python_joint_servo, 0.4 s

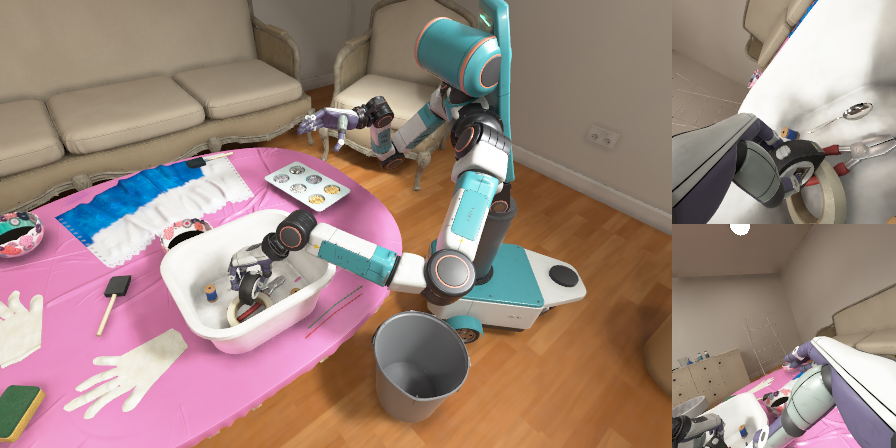R joints 56 11 -41 138 3 -70 85, 560 101 760, 35 86 -37, 91 -21 36, 93, tips 15 -10 122, 21 103 119, 4 105 123, -13 105 119, -28 101 98. L joints 50 64 -18 97 52 -59 -2, 674 465 544, 12 27 -96, -97 24 -6, 26, tips 17 -25 122, 21 -67 123, 4 -66 122, -12 -64 119, -28 -63 108. Torso joints 28. Camera 419 1008 1237, 7 -75 -65, -99 -12 3
right.servo_j([0.982, 0.192, -0.717, 2.415, 0.045, -1.214, 1.485])
right.gripper.move(0.093)
right.move_thumb(0.015, -0.010, 0.122)
right.move_index(0.021, 0.103, 0.119)
right.move_middle(0.004, 0.105, 0.123)
right.move_ring(-0.013, 0.105, 0.119)
right.move_little(-0.028, 0.101, 0.098)
left.servo_j([0.867, 1.121, -0.313, 1.688, 0.900, -1.034, -0.041])
left.gripper.move(0.026)
left.move_thumb(0.017, -0.025, 0.122)
left.move_index(0.021, -0.067, 0.123)
left.move_middle(0.004, -0.066, 0.122)
left.move_ring(-0.012, -0.064, 0.119)
left.move_little(-0.028, -0.063, 0.108)
torso.move(0.028)

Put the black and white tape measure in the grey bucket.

right.servo_j([0.981, 0.192, -0.716, 2.417, 0.044, -1.215, 1.485])
left.servo_j([0.856, 1.217, -0.236, 1.794, 0.932, -1.092, 0.044])
left.gripper.move(0.012)
left.move_thumb(0.019, -0.058, 0.108)
left.move_index(0.020, -0.046, 0.117)
left.move_middle(0.004, -0.059, 0.120)
left.move_ring(-0.012, -0.059, 0.118)
left.move_little(-0.028, -0.064, 0.108)
